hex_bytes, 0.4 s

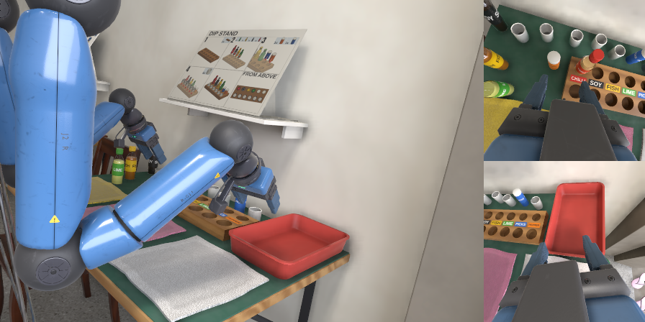R 72 225 737, 35 64 68, 89 0 -46, 70. L -258 247 1136, 40 79 48, 78 -2 -62, 64. Base. Camera 384, 3 19 98, 99 -15 0

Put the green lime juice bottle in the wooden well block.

80080080080080080041B6D75026AF8A87F374F52F800800800
